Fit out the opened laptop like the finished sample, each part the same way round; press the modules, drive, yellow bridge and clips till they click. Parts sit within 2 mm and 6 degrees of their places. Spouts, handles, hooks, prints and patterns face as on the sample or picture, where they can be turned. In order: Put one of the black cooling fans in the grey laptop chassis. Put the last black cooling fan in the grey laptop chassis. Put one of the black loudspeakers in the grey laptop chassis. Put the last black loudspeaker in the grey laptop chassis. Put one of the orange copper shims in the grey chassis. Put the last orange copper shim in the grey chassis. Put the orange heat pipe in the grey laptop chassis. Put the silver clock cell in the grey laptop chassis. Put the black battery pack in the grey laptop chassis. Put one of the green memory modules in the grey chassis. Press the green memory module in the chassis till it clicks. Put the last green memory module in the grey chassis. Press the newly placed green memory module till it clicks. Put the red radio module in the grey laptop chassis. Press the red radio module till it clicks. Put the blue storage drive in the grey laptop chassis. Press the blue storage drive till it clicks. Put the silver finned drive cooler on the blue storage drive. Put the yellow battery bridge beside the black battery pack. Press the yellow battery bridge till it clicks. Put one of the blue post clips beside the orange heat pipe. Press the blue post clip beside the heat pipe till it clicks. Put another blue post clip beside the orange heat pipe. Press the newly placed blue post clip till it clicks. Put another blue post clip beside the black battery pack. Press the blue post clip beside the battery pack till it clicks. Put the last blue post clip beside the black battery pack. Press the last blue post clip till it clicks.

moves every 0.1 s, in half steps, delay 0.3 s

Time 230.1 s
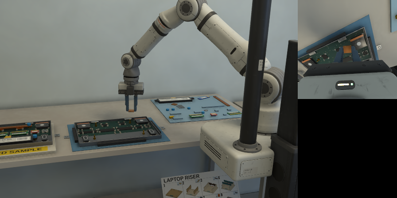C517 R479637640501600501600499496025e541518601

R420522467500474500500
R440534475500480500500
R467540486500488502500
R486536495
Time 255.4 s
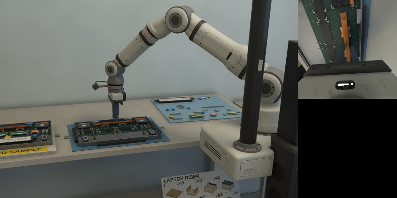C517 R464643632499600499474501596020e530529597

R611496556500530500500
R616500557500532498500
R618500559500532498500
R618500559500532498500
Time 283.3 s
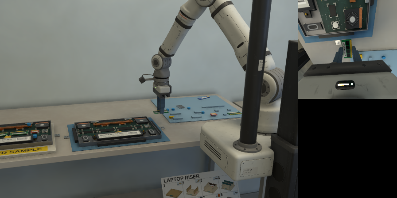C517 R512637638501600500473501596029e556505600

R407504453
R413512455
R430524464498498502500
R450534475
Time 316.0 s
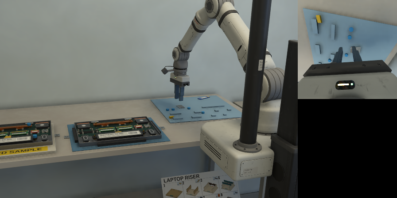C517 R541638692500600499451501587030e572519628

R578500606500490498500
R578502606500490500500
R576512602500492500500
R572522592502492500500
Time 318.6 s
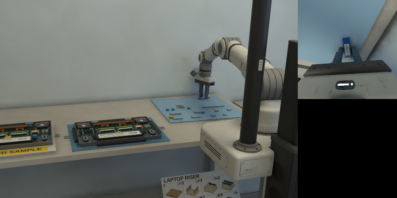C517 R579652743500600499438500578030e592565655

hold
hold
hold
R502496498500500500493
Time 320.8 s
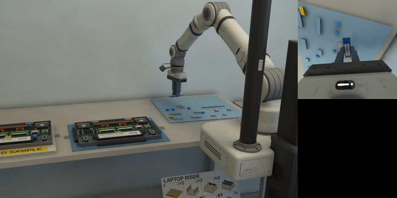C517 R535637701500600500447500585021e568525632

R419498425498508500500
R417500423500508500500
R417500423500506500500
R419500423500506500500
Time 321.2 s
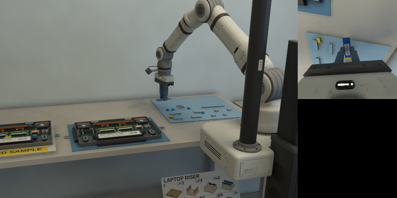C517 R518637685500600500451500587021e559522624

R419500425500506500500
R419500425500506502500
R419498423498506502500
R419498423498506500500
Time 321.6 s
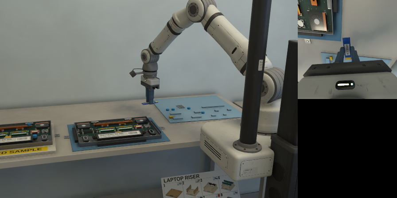C517 R502637670501600500455500589021e550521615

R419500425500506500500
R417500425500506500500
R419498423500506500500
R419500423500506500500
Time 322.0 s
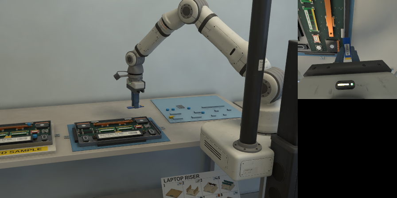C517 R483637652501600500460500592021e541522606

R419500423500506502500
R417500425500506502500
R419500425500506500500
R419502425498506500500
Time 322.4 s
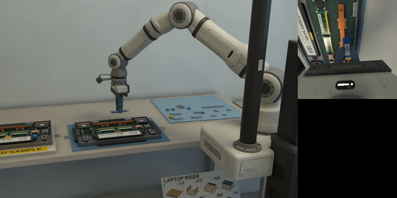C517 R468637638501600500464500593021e532526598

R422508426498506500500
R432520436500506500500
R447532449
R466536468500502502500
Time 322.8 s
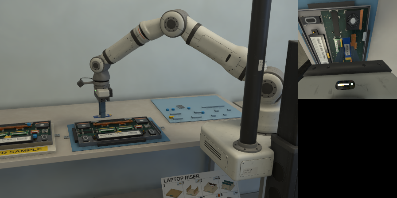C517 R448638619501600500469500595021e524533589

R483534485
R494524496
R498512498
R500504500
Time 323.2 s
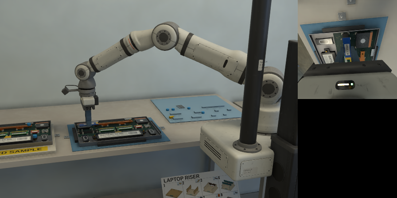C517 R437643608501600500471500596021e517544584

hold
hold
hold
hold
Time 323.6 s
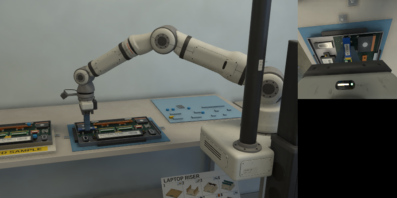C517 R436647608501600500472500596021e515546584

R500502500
R500504500
R502506500
R502504500
R502506500
R500508500
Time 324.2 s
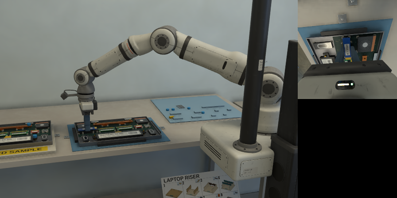C517 R436648608501600500472500596021e515546584

R500508500
R500506500
hold
R500502500
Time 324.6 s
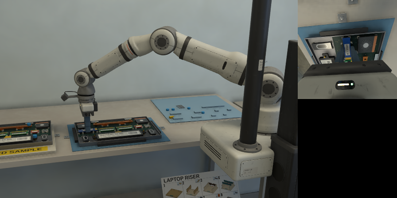C517 R436649608501600500472500596021e515547584

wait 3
R500500500500500500510
R500500500500500500505
hold
hold
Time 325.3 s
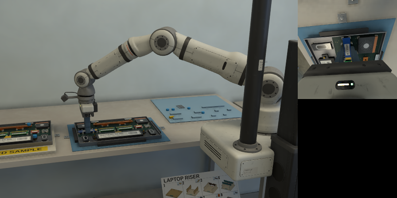C517 R436650608501600500472500596021e515548584

hold
hold
R500496500
R500490500
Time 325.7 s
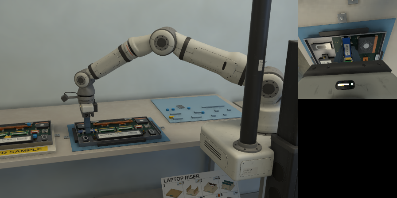C517 R436650608501600500472500596026e515548584

R500488500500500500484
hold
hold
hold
hold
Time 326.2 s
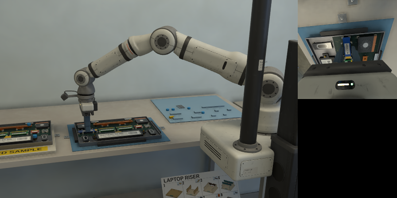C517 R436648608501600500472500596023e515547584

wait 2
R502502500
R502510500
R500518500
R500526500
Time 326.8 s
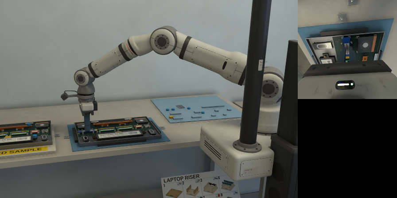C517 R436648608501600500472500596010e515547584

R500538500
R500544500
R500544500
R500546500
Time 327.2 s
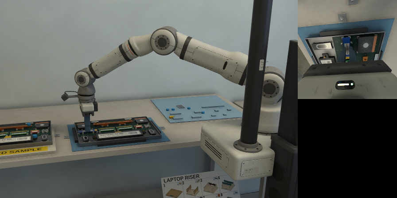C517 R436649608500600500472500596010e515547584

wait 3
R500540500
R500530500
R500508500
R502482502500502498528
R511456509500504500500
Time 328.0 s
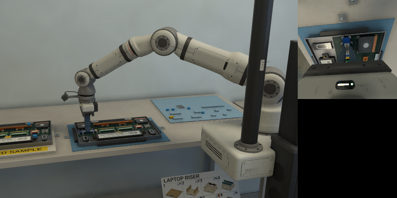C517 R436649608500600500472500596010e515548584

R525438521500510502500
R549452541500518500500
R568474560500526500500
R584488573500534500500
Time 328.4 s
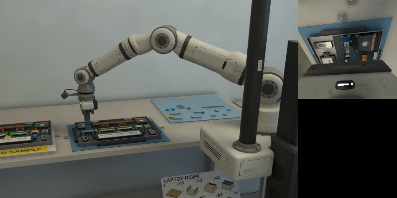C517 R437645608501600500473500596016e516544584

R595494581500538500500
R597500584500538500500
R597502584500538500500
R597500584500538500500
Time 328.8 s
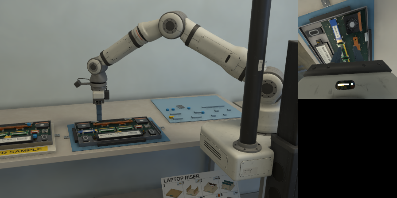C517 R450638620500600500491500600038e525532590

R599500584500538498500
R597500584500538498500
R597500584502540500500
R597500584502540500500
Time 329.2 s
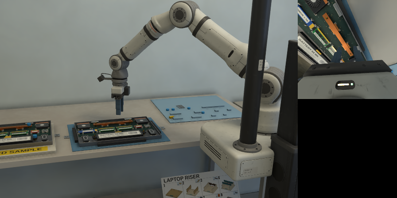C517 R468638636500600500516500599038e535523599

R599500584500538500500
R597500584500538500500
R597500584500538500500
R597500584500538498500
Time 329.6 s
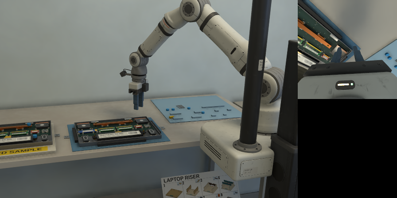C517 R492638656500600500547500589038e546519609

R597500584500538498500
R597500584500538500500
R597502584500538500500
R593510581500536500500
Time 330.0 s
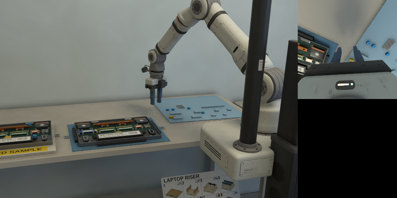C517 R512638674500600499569501572038e557519619

R582518573502534500500
R563526554502526500500
R542526536500516498500
R521520517500508498500
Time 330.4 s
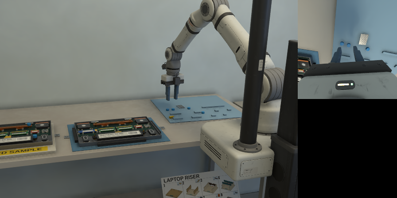C517 R533639692499600499586501550038e567521628

R508512508
hold
hold
hold
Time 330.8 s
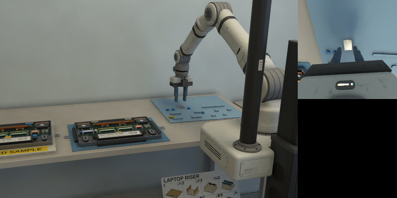C517 R543644701500600499593501538038e572526634

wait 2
R498502500
R498506500
R500516500502502500500
R500524500502502498500
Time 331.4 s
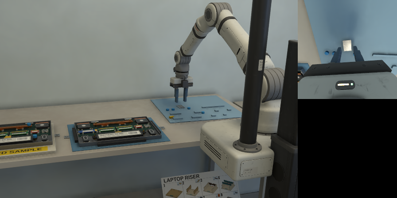C517 R543645701500600499593500538038e572527635

R500528500
R500526500
R500518500
R500508500
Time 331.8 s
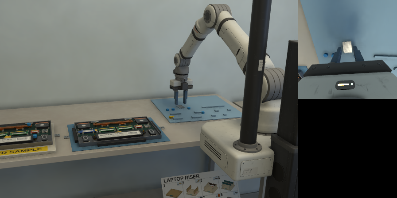C517 R543648701501600500593499537038e571528635

hold
hold
R500500500500500500485
hold
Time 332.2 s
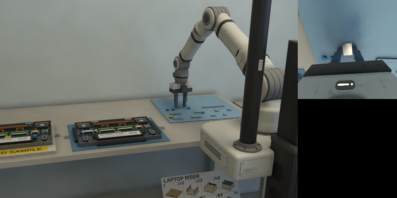C517 R543652701501600500593499537038e570531637

hold
hold
hold
hold
R502500500500500500493
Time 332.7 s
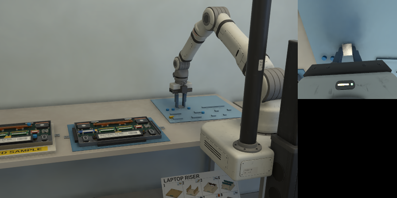C517 R543652701501600500593499537029e570531637

R502500500500500500504
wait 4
R500492498
R498482498
R494462494500498500500
R485444487500494500500
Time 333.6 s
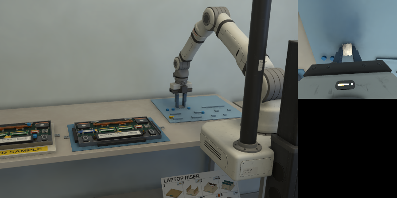C517 R543652701501600500593499537029e570531637

R466438468500486500500
R445448451500478500500
R428468438500472500500
R420486429498468500500
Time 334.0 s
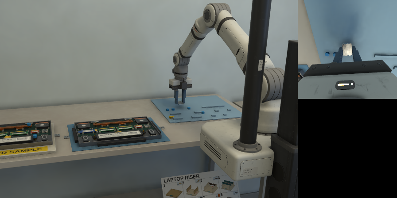C517 R541645700501600500592499539029e571526634

R415496425498466500500
R413498425500466502500
R413500425500466502500
R413500425498466500500
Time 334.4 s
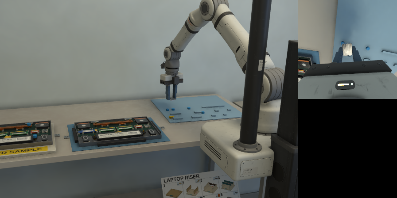C517 R527637687501600500583499556029e564520625

R413500425498466500500
R413500425500466500500
R415500425500466502500
R415500425498466502500
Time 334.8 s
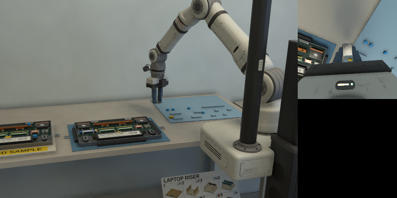C517 R509637672500600500567500575029e555518617

R413500425498466502500
R413498425500466500500
R413498425500466500500
R415500425500466500500
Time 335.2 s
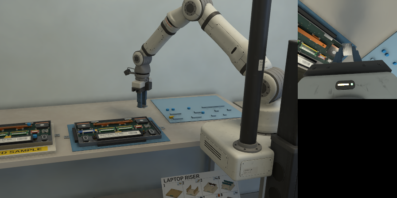C517 R491637656500600500546500589029e546519608

R415500425500466502500
R413498425498466502500
R413498425498466502500
R414500427500466502500
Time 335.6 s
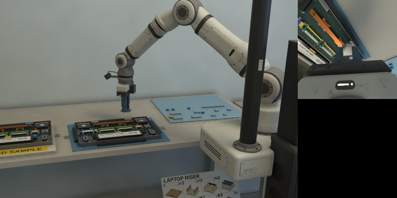C517 R472637640500600500522500598029e536523600

R416502427500466502500
R418508427500468500500
R426520436500472500500
R441530447500476502500
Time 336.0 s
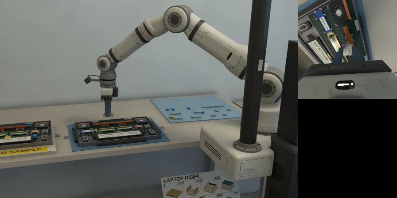C517 R454637624499600500497500600029e527529592

R462536466500484502500
R479534483500492502500
R492526494
R500514498
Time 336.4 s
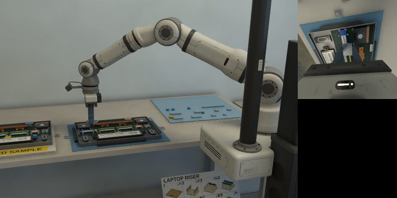C517 R439641610500600500475500597029e518540585

R502504500500500500500
hold
hold
hold
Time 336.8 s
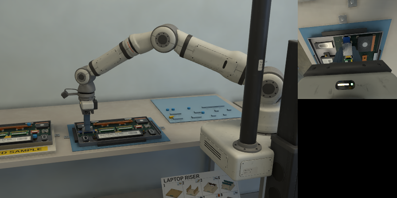C517 R436647607499600500472500596029e516545584

hold
R500500500
R500502500
R500504500
R500504500
R500504500
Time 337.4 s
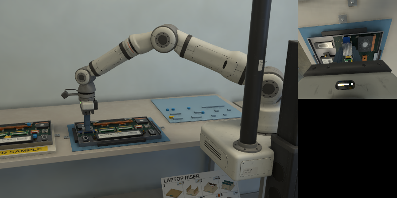C517 R436647608499600500472500596029e516545584

R500504500
R500504500
R500504500
hold
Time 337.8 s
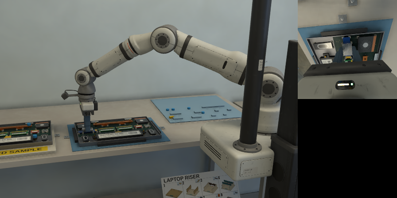C517 R436648608499600500472500596029e516546584

hold
R500500500
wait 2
R500500500500500500510
R500500500500500500505
hold
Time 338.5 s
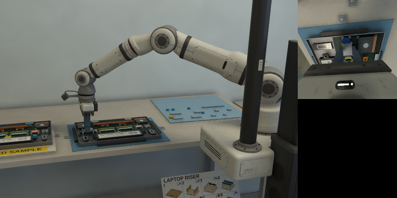C517 R436649608499600500472500596029e516546584

hold
hold
hold
R500496500
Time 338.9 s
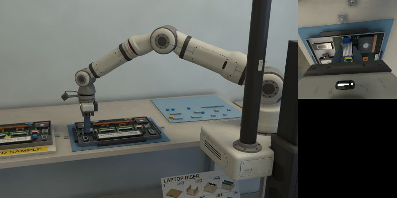C517 R436649608499600500472500596034e516546584

R500490500
R506474504500502500496
R517456509500506500500
R537450520500516500500
R566460536500528498500
R591476551498538498500
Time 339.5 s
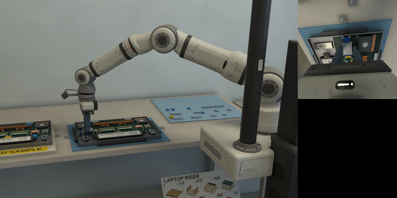C517 R436646608499600500472500596030e516544584

R610490562498546498500
R618498565500550498500
R620500567502552498500
R620500567502552498500
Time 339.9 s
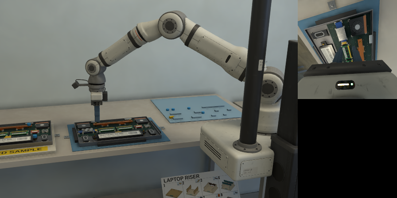C517 R449638615499600499491501600030e524531587

R620500567500552498500
R620500565500552498500
R620500565500552498500
R620500567500552498500
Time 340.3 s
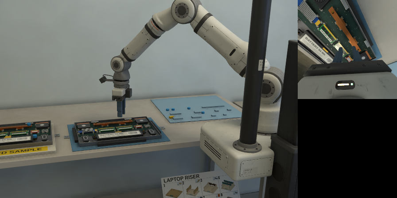C517 R474638629500600500528500596030e537519595

R618500567502552498500
R616504565502550498500
R612510562502548498500
R595518554500540500500
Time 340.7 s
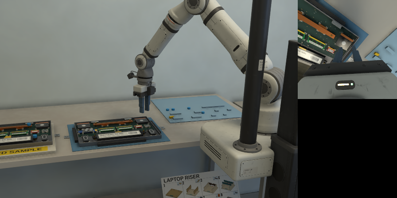C517 R500638643500600499562500578030e549512603

R570528540500530500500
R543528523502518498500
R519518511502508498500
hold
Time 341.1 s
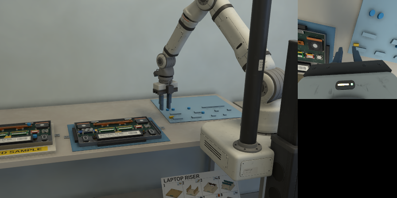C517 R523640657500600500585500552030e561509611

R500502500
hold
R500500500
hold
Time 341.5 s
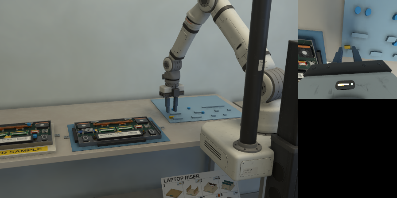C517 R528644660501600500589499545030e562511614

hold
R500502500500502500500
R500506500
R500514500500504502500
R500520498500504504500
R500524498
R500524500
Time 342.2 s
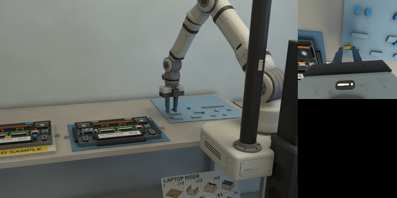C517 R528645660501600500590499544030e562511615

R500518500
R500510500
hold
hold
